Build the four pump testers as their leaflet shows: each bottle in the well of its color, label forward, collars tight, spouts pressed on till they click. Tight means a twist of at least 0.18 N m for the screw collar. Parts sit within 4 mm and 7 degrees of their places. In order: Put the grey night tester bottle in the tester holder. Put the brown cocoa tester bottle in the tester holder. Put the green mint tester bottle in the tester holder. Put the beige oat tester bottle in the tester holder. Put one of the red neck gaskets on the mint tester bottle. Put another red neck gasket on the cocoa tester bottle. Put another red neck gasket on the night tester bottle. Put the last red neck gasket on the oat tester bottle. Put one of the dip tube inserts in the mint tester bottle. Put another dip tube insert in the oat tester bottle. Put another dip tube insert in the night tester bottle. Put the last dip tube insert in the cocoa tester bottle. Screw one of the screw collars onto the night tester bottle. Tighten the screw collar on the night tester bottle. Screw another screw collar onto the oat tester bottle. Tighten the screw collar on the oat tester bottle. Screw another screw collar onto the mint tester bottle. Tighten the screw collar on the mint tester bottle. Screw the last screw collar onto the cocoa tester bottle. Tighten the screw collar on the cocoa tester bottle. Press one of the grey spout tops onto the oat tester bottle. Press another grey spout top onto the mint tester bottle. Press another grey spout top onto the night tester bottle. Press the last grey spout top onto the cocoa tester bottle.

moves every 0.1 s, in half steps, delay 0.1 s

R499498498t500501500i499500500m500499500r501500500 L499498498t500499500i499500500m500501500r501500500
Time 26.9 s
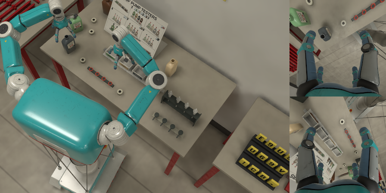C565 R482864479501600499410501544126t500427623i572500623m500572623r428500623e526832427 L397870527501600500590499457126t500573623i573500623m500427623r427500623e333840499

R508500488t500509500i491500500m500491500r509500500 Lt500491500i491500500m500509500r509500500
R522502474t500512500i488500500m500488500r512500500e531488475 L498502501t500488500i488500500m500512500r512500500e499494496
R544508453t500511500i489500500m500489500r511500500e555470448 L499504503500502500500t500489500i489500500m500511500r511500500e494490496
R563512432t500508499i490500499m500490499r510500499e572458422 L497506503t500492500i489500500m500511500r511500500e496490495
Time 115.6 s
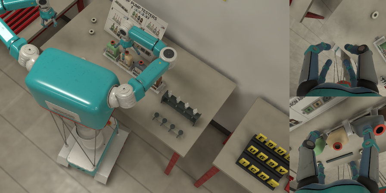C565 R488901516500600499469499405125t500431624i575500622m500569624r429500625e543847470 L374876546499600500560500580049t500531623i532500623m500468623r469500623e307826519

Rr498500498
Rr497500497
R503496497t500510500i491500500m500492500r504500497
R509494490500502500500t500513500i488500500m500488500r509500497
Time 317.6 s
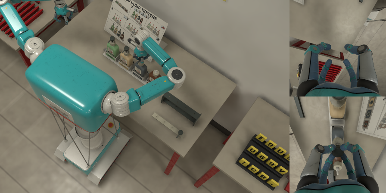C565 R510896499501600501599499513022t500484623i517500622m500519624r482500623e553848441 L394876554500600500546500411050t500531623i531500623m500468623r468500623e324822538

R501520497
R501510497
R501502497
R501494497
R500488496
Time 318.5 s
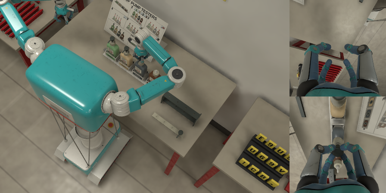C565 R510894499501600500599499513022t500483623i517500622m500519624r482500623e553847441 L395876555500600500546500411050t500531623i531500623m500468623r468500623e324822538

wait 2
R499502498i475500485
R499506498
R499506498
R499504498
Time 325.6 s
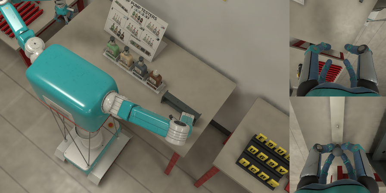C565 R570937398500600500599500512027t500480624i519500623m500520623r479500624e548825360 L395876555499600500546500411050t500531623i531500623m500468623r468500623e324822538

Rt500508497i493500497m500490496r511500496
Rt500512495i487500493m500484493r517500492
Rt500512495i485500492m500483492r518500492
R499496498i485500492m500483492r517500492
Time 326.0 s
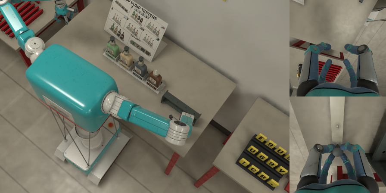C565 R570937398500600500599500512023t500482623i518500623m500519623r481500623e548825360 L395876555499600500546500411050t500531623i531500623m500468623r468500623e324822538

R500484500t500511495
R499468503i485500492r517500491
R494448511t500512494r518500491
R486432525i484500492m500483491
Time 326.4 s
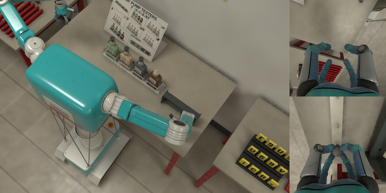C565 R570931399500600500599500512022t500482623i517500622m500518623r481500623e546821359 L395876555499600500546500411050t500531623i531500623m500468623r468500623e324822538

R474430553m500482491
R462436579
R456440595
R453440600
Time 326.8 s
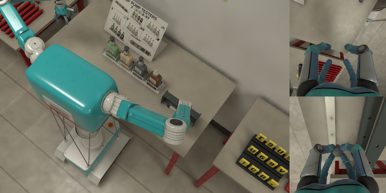C565 R563917414500600500599500513022t500482623i517500622m500518623r481500623e545819360 L395876555499600500546500411050t500531623i531500623m500468623r468500623e324822538

R453440600
R453442600
R452444603e545546553
R453446600e546548572
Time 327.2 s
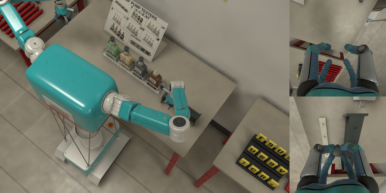C565 R553905436501600500599499512022t500482623i517500622m500518623r481500623e553828368 L395876554500600500546500411050t500531623i531500623m500468623r468500623e324822538

R454444602e545548586
R452444601499500503500e540548600
R452444603e531536612
R452444603
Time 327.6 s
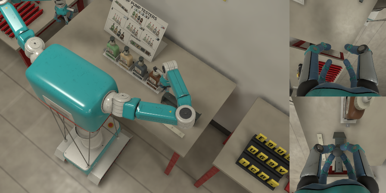C565 R543894458500600499599500513022t500482623i517500622m500518623r481500623e562837389 L395876555499600500546500411050t500531623i531500623m500468623r468500623e324822538

R453448598
R456456590
R466472572
R477486550
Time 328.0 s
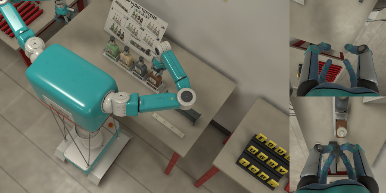C565 R535885476500600499599500513022t500482623i517500622m500518623r481500623e563839407 L395876555500600500546500411050t500531623i531500623m500468623r468500623e324822538

R488496524
hold
hold
R499498498
hold
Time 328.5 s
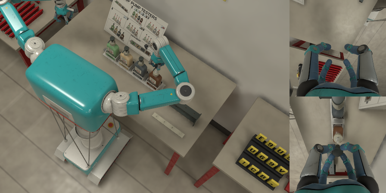C565 R533885481500600499599500513022t500482623i517500622m500518623r481500623e562840415 L395876555499600500546500411050t500531623i531500623m500468623r468500623e324822538

hold
R499516498502500499500
R499532498
R499534498
R498530501
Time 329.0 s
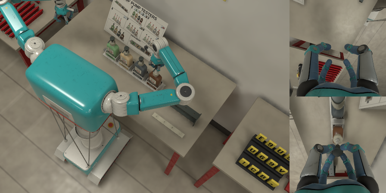C565 R533888481500600500599500513022t500482623i517500622m500518623r481500623e562842415 L395876555500600500546500411050t500531623i531500623m500468623r468500623e324822538

R497526499
R499520498
R499512498
hold
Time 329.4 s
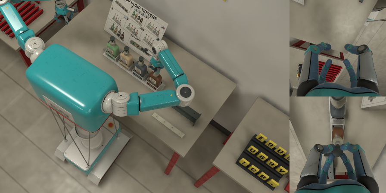C565 R533894481500600500599500513023t500482623i517500622m500518623r481500623e562845415 L395876555499600500546500411050t500531623i531500623m500468623r468500623e324822538

hold
Ri483500491m499482491
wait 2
R499500498t500519489i475500484m499474484r527500484
R499504498t500524485i468500477m499467477r534500477
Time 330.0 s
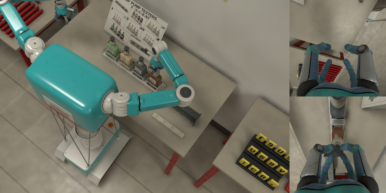C565 R533895481500600500599500513023t500482623i517500622m500518623r481500623e562845415 L395876555499600500546500411050t500531623i531500623m500468623r468500623e324822538

R499508498r534500476
R500512500t500524485m499466476
R500516500m499466476
R499520498
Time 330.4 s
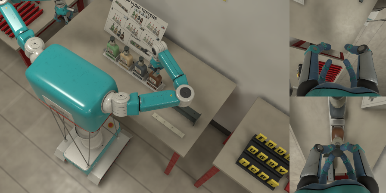C565 R533896481501600501599499513022t500483623i517500622m500518623r482500623e562846415 L394876554500600500546500411050t500531623i531500623m500468623r468500623e324822538

R499522498
R501524497
hold
R501522497
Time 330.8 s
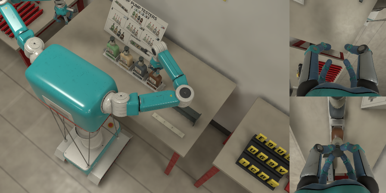C565 R533896481501600501599499513022t500483622i517500622m500518622r482500622e562846415 L394876554500600500546500411050t500531623i531500623m500468623r468500623e324822538

R501516497
R500506496
R500498496
R499492498
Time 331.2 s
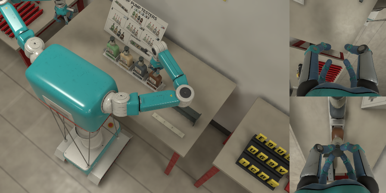C565 R533896481500600500599500513022t500483622i517500622m500518623r482500622e562846415 L395876555499600500546500411050t500531623i531500623m500468623r468500623e324822538

R499488498
R499486498
hold
hold
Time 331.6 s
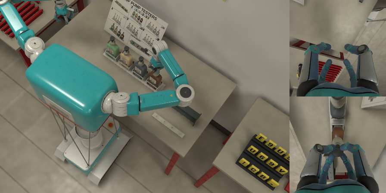C565 R533894481500600500599500513022t500483622i517500622m500518623r482500623e562845415 L395876555500600500546500411050t500531623i531500623m500468623r468500623e324822538

hold
R499500498
R499506498
R499508498
R498504501
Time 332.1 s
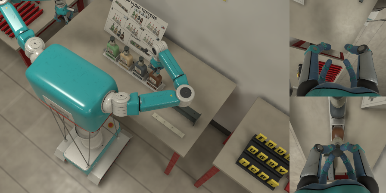C565 R533896481500600500599500513022t500483622i517500622m500518623r482500623e562846415 L395876555499600500546500411050t500531623i531500623m500468623r468500623e324822538

hold
R499498498
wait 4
R499500498
hold
hold
Rt500513493i482500490m500481490r519500490
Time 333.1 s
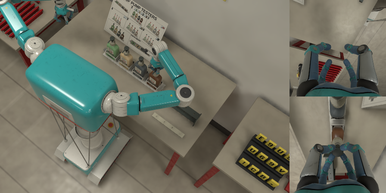C565 R533896481500600500599500513023t500482623i518500622m500519623r481500623e562846415 L395876555500600500546500411050t500531623i531500623m500468623r468500623e324822538

Rt500499500i499500500m500499500r501500500
Rt500499500i501500500m500501500r499500500
Rt500498500i502500500m500502500r498500500
Rt500497500i503500500m500503500r497500500
Rt500492500i508500500m500508500r492500500
Rt500483500i519500500m500517500r483500500
R499498498t500481500i521500500m500520500r481500500
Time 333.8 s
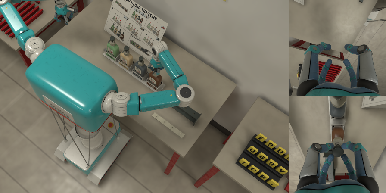C565 R533896481500600500599500513041t500473623i526500623m500527623r473500623e562846415 L395876555499600500546500411050t500531623i531500623m500468623r468500623e324822538

Ri516500500m500515500
Ri508500500
hold
hold
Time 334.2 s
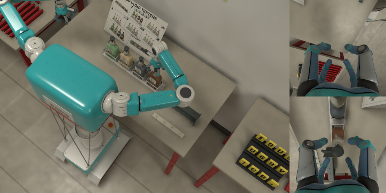C565 R533896481500600500599500513069t500459623i541500623m500541623r459500623e562846415 L395876555499600500546500411050t500531623i531500623m500468623r468500623e324822538

R499486498
R497470497
R491454495500486500500
R483446490502462499500
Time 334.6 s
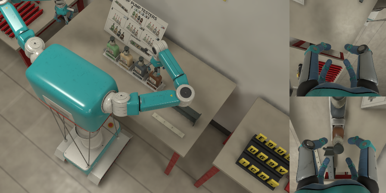C565 R532891481500600500599500516069t500459623i541500623m500541623r459500623e562844415 L395876555499600500546500411050t500531623i531500623m500468623r468500623e324822538

R479446485502438499500
R479456485500420500500
R480466487499410498500e498480501
R480470488499406498500e499486503
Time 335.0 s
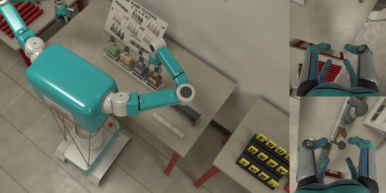C565 R528882478500600501575499566069t500459623i541500623m500541623r458500623e562839414 L395876555499600500546500411050t500531623i531500623m500468623r468500623e324822538

R480472487499406498500e499490503
R480474487500406500500e499494503
R480474487500406500500
R480476487499406498500
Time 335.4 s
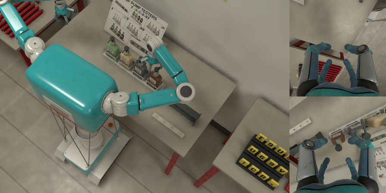C565 R524877475500600501523499597069t500459623i541500623m500541623r458500623e562838415 L395876554499600500546500411050t500531623i531500623m500468623r468500623e324822538

R480476488499406498500e500492504
R480476487500404500500e497476499
R479474485500404500500
R479476485499406498500e498482501
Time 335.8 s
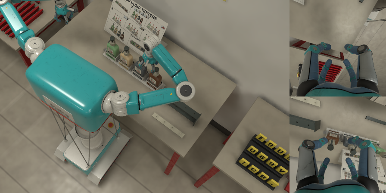C565 R520872473500600501455499589069t500459623i541500623m500541623r458500623e561835415 L395876555499600500546500411050t500531623i531500623m500468623r468500623e324822538

R477474485501406497500e496476501
R476472484500406500500e497484503
R476472484500416500500e498490505
R480476487500434500500e496480501
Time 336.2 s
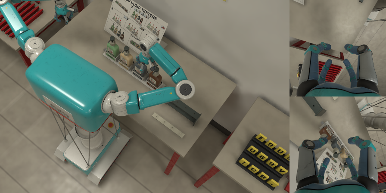C565 R515866469500600500406500534069t500459623i541500623m500541623r458500623e561831416 L395876555499600500546500411050t500531623i531500623m500468623r468500623e324822538

R484482491500456500500e496476500
R491490495500480500500
hold
hold
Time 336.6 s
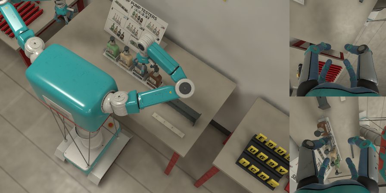C565 R513864468500600500401500514069t500459623i541500623m500541623r458500623e560827416 L395876555499600500546500411050t500531623i531500623m500468623r468500623e324822538

hold
hold
hold
hold
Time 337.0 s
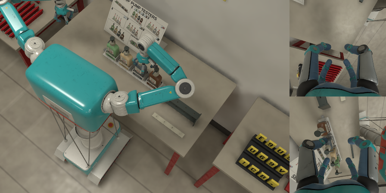C565 R513864468499600500401499514069t500459623i541500623m500541623r458500623e560827416 L395876555499600500546500411050t500531623i531500623m500468623r468500623e324822538

hold
hold
hold
hold
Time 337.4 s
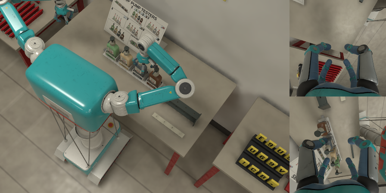C565 R513864468499600500401499514069t500459623i541500623m500541623r458500623e560827416 L395876555499600500546500411050t500531623i531500623m500468623r468500623e324822538

done
